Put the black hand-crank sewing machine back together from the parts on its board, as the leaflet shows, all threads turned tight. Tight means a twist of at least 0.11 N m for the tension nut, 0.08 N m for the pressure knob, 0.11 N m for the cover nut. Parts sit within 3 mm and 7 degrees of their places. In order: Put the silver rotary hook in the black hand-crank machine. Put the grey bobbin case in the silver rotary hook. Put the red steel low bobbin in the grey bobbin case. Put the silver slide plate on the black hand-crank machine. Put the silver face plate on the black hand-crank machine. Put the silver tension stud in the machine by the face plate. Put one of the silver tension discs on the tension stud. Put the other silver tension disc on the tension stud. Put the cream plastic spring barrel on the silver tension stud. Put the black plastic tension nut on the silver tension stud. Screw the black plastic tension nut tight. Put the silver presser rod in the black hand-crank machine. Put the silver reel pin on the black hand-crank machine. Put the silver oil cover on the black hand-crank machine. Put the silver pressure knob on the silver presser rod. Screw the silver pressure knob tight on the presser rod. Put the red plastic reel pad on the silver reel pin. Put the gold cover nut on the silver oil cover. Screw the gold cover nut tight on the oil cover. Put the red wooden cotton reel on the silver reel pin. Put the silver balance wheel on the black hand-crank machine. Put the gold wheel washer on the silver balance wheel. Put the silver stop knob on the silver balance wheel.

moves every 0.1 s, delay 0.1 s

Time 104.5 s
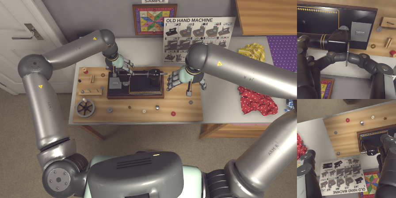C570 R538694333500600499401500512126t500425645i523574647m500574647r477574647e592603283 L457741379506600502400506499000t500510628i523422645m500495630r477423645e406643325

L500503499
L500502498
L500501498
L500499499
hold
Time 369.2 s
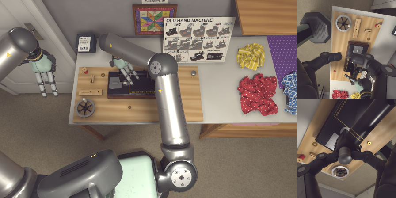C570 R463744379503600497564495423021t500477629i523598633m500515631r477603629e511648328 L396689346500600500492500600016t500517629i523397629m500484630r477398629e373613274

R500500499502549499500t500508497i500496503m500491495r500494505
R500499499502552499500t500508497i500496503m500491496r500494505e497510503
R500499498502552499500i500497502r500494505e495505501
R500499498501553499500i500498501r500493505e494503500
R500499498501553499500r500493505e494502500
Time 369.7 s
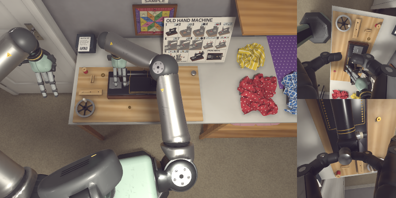C570 R462744379504600497472499404018t500479629i523589640m500515630r477594636e512652330 L396689347500600500492500600016t500517629i523397629m500484630r477398629e373613274

R499499499502553499500r500493504e494502500
R499499499502552499500i500503498r500493504e495503500
R500499499502552499500e495503500
R500500499502552499500r500494503e495503500
R500500499502552499500e496502500
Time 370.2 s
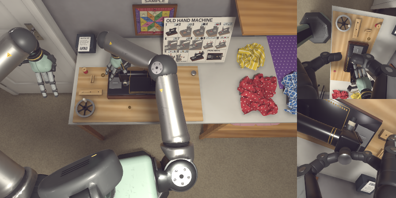C570 R462744380503600497408502462018t500479629i523585643m500515630r477585642e511653330 L396689346500600500492500600016t500517629i523397629m500484630r477398629e373613274

R500499499502554499500r500495502e495504501
R500499499501553499500r500496502e494503500
R500500499501552499500e495503500
R501500499502551499500e496503501
R501500499502553499500e496503501
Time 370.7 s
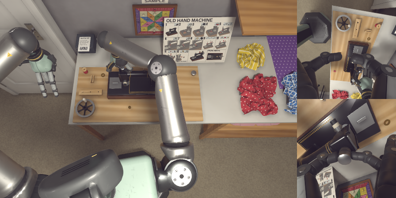C570 R462744380503600497417504556018t500479629i523586642m500515630r477579645e510653330 L397689347499600500492500600016t500517629i523397629m500484630r477398629e373613274

R501500499502552498500e495506501
R501499499501548499500
R501499499501530500500
R500500499500511500500
hold
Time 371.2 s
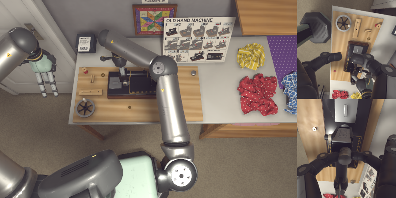C570 R463744381503600497487503599018t500479629i523586642m500515630r477578645e512655331 L397689346500600500492500600016t500517629i523397629m500484630r477398629e373613274

hold
R500499499500496500500t500506497i500502499m500493497
R500499499500491500500t500502499i500501500m500498499
R499500499500484500500t500499500m500501500e493497498
R499500499499475500500
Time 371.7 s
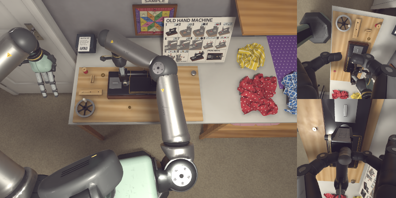C570 R463744381503600497483503599018t500479629i523586642m500515630r477578645e511655331 L396689346500600500492500600016t500517629i523397629m500484630r477398629e373613274

R499499499499461501500t500499500m500501500
R500499498499451501500t500499500m500501500e494489495
R501499498498446501500t500497500i500503498m500504500r500503499
R501499498498445501500t500497500m500504500
R500499498498446502500t500497499e497496498
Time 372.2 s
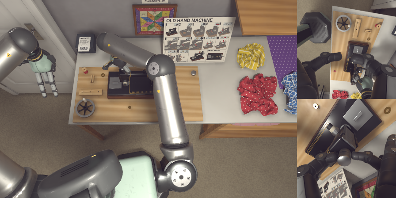C570 R462744380504600497421505561023t500476630i523585643m500517630r477579645e509650328 L396689346500600500492500600016t500517629i523397629m500484630r477398629e373613274

R501499497498446502500m500502500e499500500
R501499497498445501500t500501500i500507496m500502500r500509495e499502500
R501499497499445501500t500503500i500512491r500515490e498502501
R501499497499445501500i500509493r500516489e499503501
R502499498498446501500i500509493r500511492e500503500
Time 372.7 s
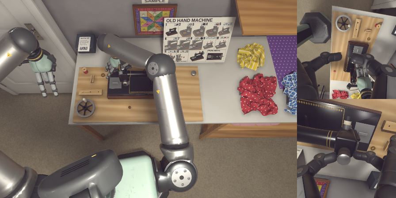C570 R461744379503600497407502464029t500474629i523590639m500521630r477588640e509648328 L396689347500600500492500600016t500517629i523397629m500484630r477398629e373613274

R502499497498445501500i500508494r500508494e498502500
R502499498498444501500e498501500
R502499498498445501500e500502500
R503499499498445501500t500501500e498501500
R503499499498445501500e499502500
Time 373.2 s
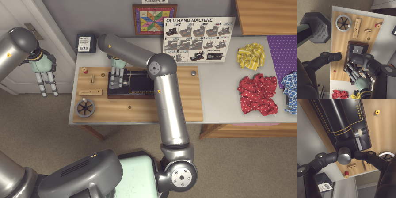C570 R462744379504600497482498402028t500476629i523601630m500521630r477601630e510648328 L396689347500600500492500600016t500517629i523397629m500484630r477398629e373613274

R502499499499445502500e499502501
R502499499499445502500e499502501
R502499500499449501500
R502499499499468501500
hold
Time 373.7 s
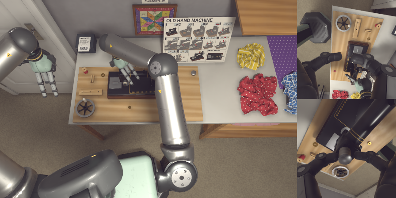C570 R463744379503600497574496433027t500476629i523601630m500521630r477601630e510647327 L396689346500600500492500600016t500517629i523397629m500484630r477398629e373613274

R501499499500499500500
hold
hold
R501500498500503500500t500502500i500501499m500499501r500501499
R501500498500507500500t500505500m500495501
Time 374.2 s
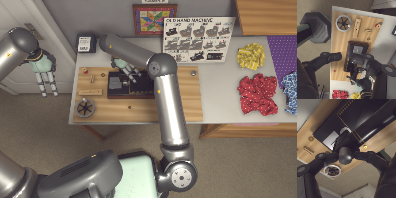C570 R463744379503600497580496440027t500476629i523601630m500521630r477601630e510646327 L396689346500600500492500600016t500517629i523397629m500484630r477398629e373613274

R501499498500510500500t500500499m500495500
R501499498501514500500m500495500
R501499498501522499500t500499499m500494499
R501499499501530499500m500495500
R500499498501540499500t500501500m500499500
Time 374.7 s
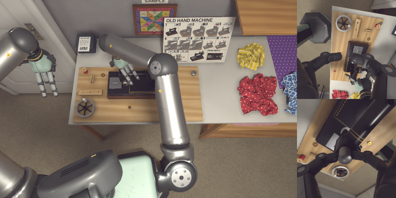C570 R463744379504600497559495419021t500476629i523601631m500515631r477601631e511649328 L396689346500600500492500600016t500517629i523397629m500484630r477398629e373613274

R499500498502548499500t500503499i500501499m500496498r500501499
R499500499502551499500t500506498i500498502m500493495r500498502e498512504
R499500499501552499500t500507497i500494505m500490494r500494504e496505501
R499499499502552499500i500492506r500493506e495503500
R499499499502552499500t500507497i500492506m500490495r500493505e495502500
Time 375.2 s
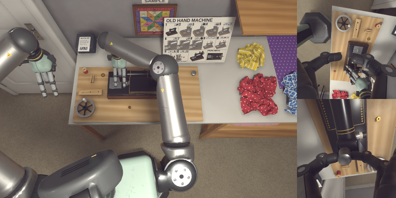C570 R462744379503600497481498402018t500478628i523599633m500514630r477598633e512652330 L396689347500600500492500600016t500517629i523397629m500484630r477398629e373613274

R500499499502553499500t500507498i500494504r500496503e494502500
R500499500501553499500i500493504r500497502e494503500
R500499500501553499500i500494504r500496503e494503500
R500499499502552499500t500507497i500494504r500498502e494501500
R500499500502553498500i500494503e495502499
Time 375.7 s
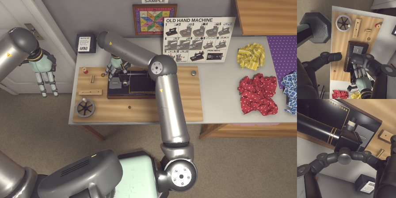C570 R462744380503600497408502461018t500479629i523587641m500514630r477590639e511653330 L396689346500600500492500600016t500517629i523397629m500484630r477398629e373613274

R501499500502552499500i500498501e495504501
R501500500502553499500e496502500
R501500499502553499500i500498501
R501499499501552499500e495505501
R501500499501552499500e494500499
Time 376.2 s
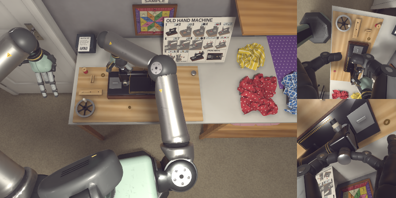C570 R462744380503600498417504556018t500478629i523583643m500514630r477587641e511653330 L396689346500600500492500600016t500517629i523397629m500484630r477398629e373613274

R501500499502553498500
R502499499502549499500e498508503
R501499499501531500500
R501500499500511500500
hold
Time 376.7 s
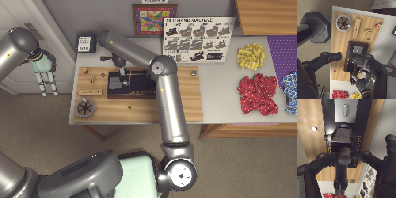C570 R462744381503600497487503599018t500478629i523581644m500514630r477587641e511654330 L396689346499600500492500600016t500517629i523397629m500484630r477398629e373613274

hold
R500499499500496500500t500504498m500495498r500501499
R500499498500492500500t500499500m500499500r500501500
R500499498500484500500m500501500
R499500499499475500500t500499500r500501499
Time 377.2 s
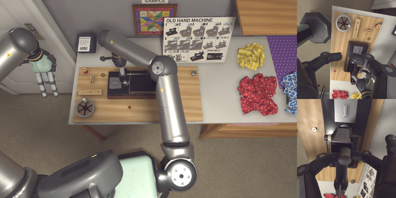C570 R462744381503600497484503599018t500478629i523581644m500514630r477586642e511654330 L396689346500600500492500600016t500517629i523397629m500484630r477398629e373613274

R499500498499462501500t500499500m500501500
R500499498498452501500t500499500m500501500e493488494
R501499498498446501500t500496500m500504500
R500499498498444501500t500496500m500504500
R500499497498445502500t500496500e497499499
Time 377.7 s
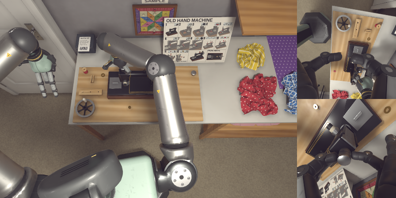C570 R462744380504600497422505562023t500475629i523581644m500516631r477587641e509649328 L396689346500600500492500600016t500517629i523397629m500484630r477398629e373613274

R501499497498445502500t500499500i500508495m500503500r500505497e500503501
R502499497499445501500t500502500i500513492m500503500r500511492e500503501
R502499497499445501500t500504500i500516489m500502500r500511492e499501500
R501499497498446501500i500513491r500508494e498502500
R501499498498445501500i500510493r500507494e497502500
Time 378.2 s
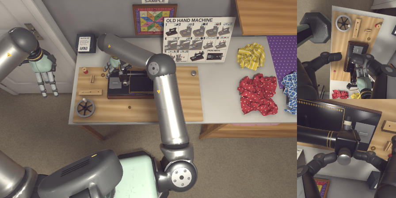C570 R462744379503600497407502464029t500474629i523592637m500521631r477595635e509648328 L396689347500600500492500600016t500517629i523397629m500484630r477398629e373613274

R502499498498445501500i500506495e498502500
R502499498499445502500e499501501
R502499498499445502500t500501500i500502498r500503497e499501501
R503499498499445501500e498501500
R503499499498445501500e497504501
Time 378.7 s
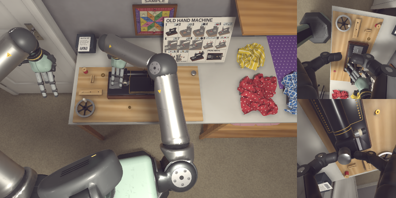C570 R462744379503600497492498400028t500476629i523599632m500521631r477600632e510647328 L396689347500600500492500600016t500517629i523397629m500484630r477398629e373613274

R502499499498445501500e498503501
R502499499498445501500e498503501
R502499499499448501500i500503497r500504496
R501499499499469501500e498502500
R501499499500488501500
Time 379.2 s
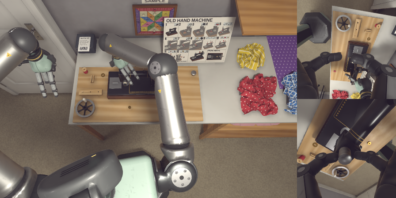C570 R463744379504600497573495432027t500476629i523600631m500521631r477600632e510647328 L396689347500600500492500600016t500517629i523397629m500484630r477398629e373613274

Ri500502498
hold
R501499499500501500500m500498500r500503497
R501499499500504500500m500495500
R501499498500507499500
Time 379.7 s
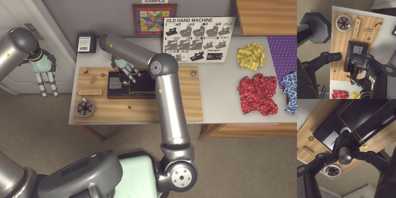C570 R463744379503600497580496440027t500476629i523600632m500521631r477600632e511647328 L396689346500600500492500600016t500517629i523397629m500484630r477398629e373613274

R501498498500510499500m500495500
R500499498501513500500m500495500
R501499498501521500500m500495500
R501500498501531499500t500502499m500497498r500503497
R500500498501541499500t500505498i500500499m500495497r500501499
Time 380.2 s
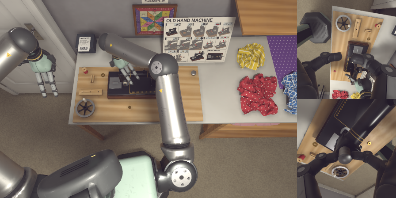C570 R463744379503600497564496423021t500476629i523600632m500515631r477599632e512649329 L396689346500600500492500600016t500517629i523397629m500484630r477398629e373613274

R499499499502548499500t500507497i500497502m500493495r500498502e498508502
R499499499502552499500t500507497i500495504m500492495r500495504e496505501
R499499498502553499500t500507497i500495504m500490495r500494504e495502500
R499499498502553499500i500497502r500494504e495502500
R499499499501552499500t500507497i500498502r500495504e494503500
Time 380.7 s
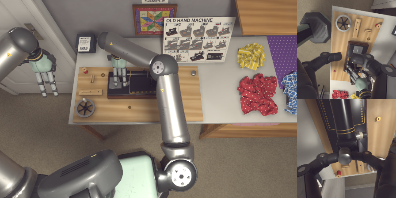C570 R462744379503600497481498402017t500479629i523592638m500514630r477594637e512652330 L396689347500600500492500600016t500517629i523397629m500484630r477398629e373613274

R499499499501553499500i500498501m500491496r500493504e494503500
R500499499502553499500i500498501e495502500
R500499500502553499500e495503500
R500499500502553499500r500496502e494505501
R500499500502552499500r500495502e494504501
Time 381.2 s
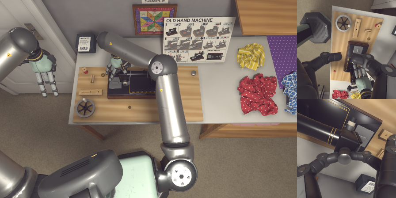C570 R462744380503600497407502462017t500479629i523585642m500513630r477585642e511652330 L396689346500600500492500600016t500517629i523397629m500484630r477398629e373613274

R500499500502553499500e494502500
R501499500502552499500r500496502e494501500
R501499500501552499500e495503500
R501499500501553499500e495505501
R501499499502552498500e496503500
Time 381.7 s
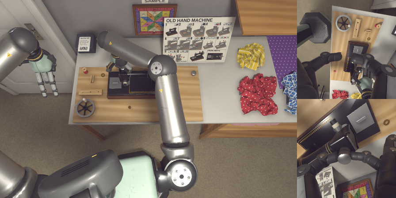C570 R462744380503600497417504556017t500479629i523584643m500513630r477579645e510653330 L396689346499600500492500600016t500517629i523397629m500484630r477398629e373613274

R502499499502552498500e496502500
R502499499501549499500e497502500
R501499499501530500500
R501499499501511500500
hold
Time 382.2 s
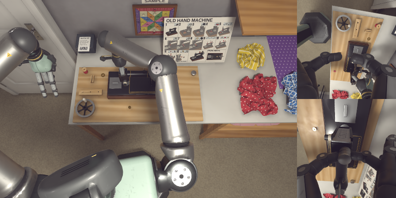C570 R462744381503600497487503599017t500479629i523584643m500513630r477579645e511653330 L396689346500600500492500600016t500517629i523397629m500484630r477398629e373613274

hold
R500499499499496500500t500505498i500504498m500494498r500499500
R500499499499492500500t500502499i500501499m500498499
R500499498500484500500t500499500i500499500m500501500r500501500
R499500498500475500500i500499501r500501500
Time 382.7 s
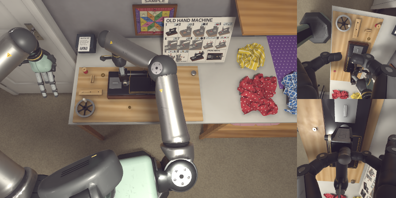C570 R462744381503600497484503599018t500478629i523585642m500513630r477578645e511653330 L396689346500600500492500600016t500517629i523397629m500484630r477398629e373613274

R499500498499462501500t500499500i500497502m500501500
R499499498498451501500t500499500m500501500e491490495
R501499498498446501500t500497500i500503498m500504500r500504498
R501499498498445501500t500496500m500506500e494498498
R501500497498446501500t500496499i500505497m500504500
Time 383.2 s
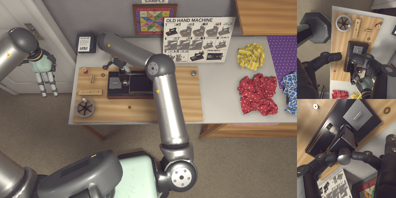C570 R462744380503600497421504561023t500475630i523583644m500516630r477579645e509648328 L396689346500600500492500600016t500517629i523397629m500484630r477398629e373613274

R501500497498446501500t500498500i500504498m500503500r500504498e498502500
R501498497499445502500t500502500i500509494r500512493e500504502
R501499497499445502500t500504500r500513491e501504502
R502499497499445501500m500501500r500512492e498501500
R502499497498445501500i500508493r500510492e497501500
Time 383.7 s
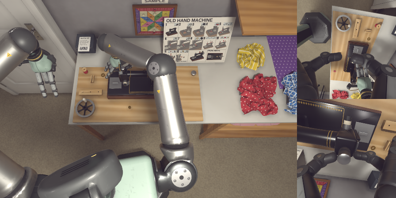C570 R462744379503600497411502455028t500475629i523594637m500521630r477593637e510648328 L396689346500600500492500600016t500517629i523397629m500484630r477398629e373613274

R502499498498446501500i500508493r500507494e498502500
R502499498498445501500e499502500
R502499498499446501500i500507494e498501500
R502499499499446501500i500504496r500502498e498501500
R502499499498446501500i500503497r500505496e498502500
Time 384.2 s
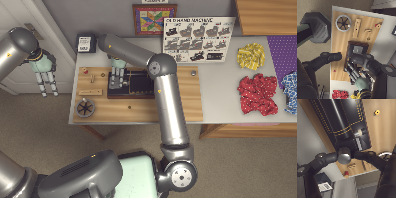C570 R462744379503600497482498402028t500476629i523599632m500521630r477597634e510647328 L396689347500600500492500600016t500517629i523397629m500484630r477398629e373613274

R502499499498445501500i500501499e498503501
R502499499498445501500e499504501
R502499500498449501500
R502499500499468501500
R501499499500488501500
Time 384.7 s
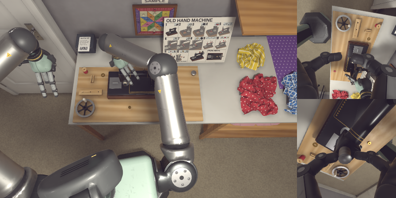C570 R463744379504600497573495432028t500476629i523602629m500521630r477601630e510647328 L396689346500600500492500600016t500517629i523397629m500484630r477398629e373613274

Rr500501499
hold
R501499498500501500500t500502500m500498500
R501499498500504500500t500505500m500495500
R501499499500507500500t500502500
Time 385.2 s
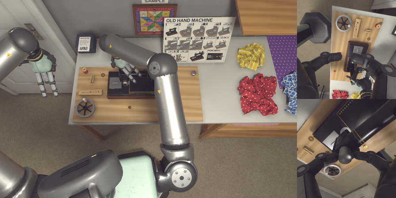C570 R463744379503600497579496439025t500477629i523602630m500520630r477601631e510646327 L396689346500600500492500600016t500517629i523397629m500484630r477398629e373613274

R501500499501510500500t500499500m500495500
R501499498501513499500m500495500
R501499498501521499500t500502498m500497498
R501499498501531500500t500509496i500496503m500490494r500499501
R500499498501540500500t500514493i500494505m500482488r500496503
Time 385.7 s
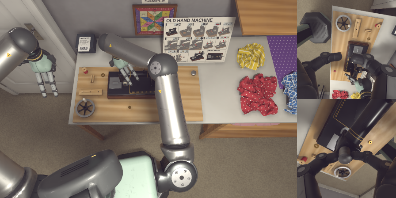C570 R463744379504600497559496419020t500477629i523602630m500515630r477601631e511648328 L396689346500600500492500600016t500517629i523397629m500484630r477398629e373613274

R500500498501546499500t500514493i500494505m500481488r500493506
R500499498501550498500t500515493i500494505m500480489r500493505e496509502
R500499498502550499500i500494505m500480488r500494505e496504501
R499499498502549499500i500493505r500493505e494504501
R499499499502550499500i500493504r500493504e494503500
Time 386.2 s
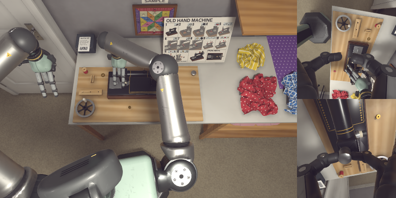C570 R462744379503600497476498403017t500480629i523593637m500514629r477593637e512652330 L396689347500600500492500600016t500517629i523397629m500484630r477398629e373613274

R499499499502551499500i500496503r500496503e493500499
R500499499502547499500i500495503r500497502
R500499499501536499500t500515492i500495503r500496502e496505501
R500500499501525499500i500498501r500499500
R500500498501519499500i500498501r500499500e495498498
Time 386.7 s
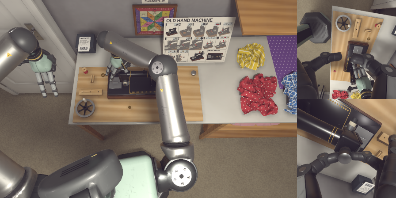C570 R462744380503600497413501451017t500480629i523585642m500514629r477585642e511653330 L396689347499600500492500600016t500517629i523397629m500484630r477398629e373613274

R500499498501517500500i500498501m500480488r500497501
R500499498501517499500
R500499498501518499500t500515491r500495502e494503500
R500500498501517499500i500498501r500495502e494500499
R500499498501517499500
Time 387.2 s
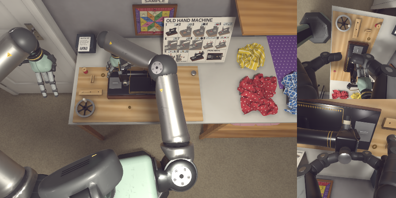C570 R462744380503600497402503483017t500480629i523583643m500514629r477581644e511652330 L396689347500600500492500600016t500517629i523397629m500484630r477398629e373613274

R500499499501518499500
R500500499500518499500
R500499499501518499500e495501499
R500499499501517499500
R500500499501518499500e494501499
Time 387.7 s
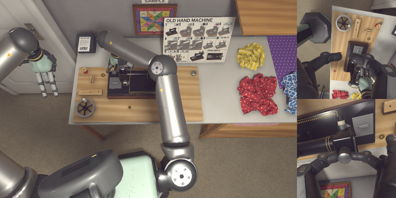C570 R462744380503600497401503516017t500480629i523582644m500514629r477578645e511653330 L397689346499600500492500600016t500517629i523397629m500484630r477398629e373613274

R500499499501518499500
R500499499500517499500e495502499
R500500499500517499500e493500499
R500499499501518499500
R500499499501518499500
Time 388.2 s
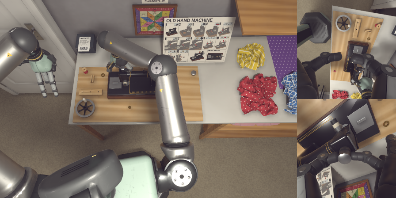C570 R462744380503600497412504548017t500479629i523582644m500514629r477578645e511652330 L397689346499600500492500600016t500517629i523397629m500484630r477398629e373613274

R500499499500517499500e493502499
R500499499500516499500i500499500m500481489
R500499499500511499500e492501499
hold
Ri500498501
